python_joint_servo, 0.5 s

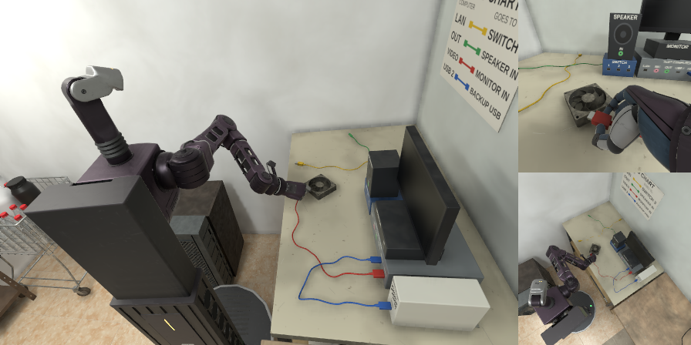R joints 83 2 135 137 6 -68 -50, 260 -462 915, 58 -22 -79, -34 -94 2, 9, tips 15 23 91, 15 52 92, 6 38 53, -9 35 48, -18 35 43. Torso joints 709. Base. Camera -499 -464 1632, 77 15 -62, 5 -98 -18
arm.servo_j([1.449, 0.030, 2.350, 2.394, 0.112, -1.187, -0.878])
arm.gripper.move(0.009)
arm.move_thumb(0.015, 0.023, 0.091)
arm.move_index(0.015, 0.052, 0.092)
arm.move_middle(0.006, 0.038, 0.053)
arm.move_ring(-0.009, 0.035, 0.048)
arm.move_little(-0.018, 0.035, 0.043)
torso.move(0.709)
base.move(0.000, 0.000, 0.000)

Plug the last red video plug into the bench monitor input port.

arm.servo_j([1.562, 0.224, 2.286, 2.263, 0.106, -0.674, -0.787])
arm.gripper.move(0.000)
arm.move_thumb(0.015, 0.035, 0.086)
arm.move_index(0.017, 0.039, 0.086)
arm.move_middle(0.006, 0.037, 0.053)
arm.move_ring(-0.009, 0.036, 0.047)
arm.move_little(-0.017, 0.034, 0.044)
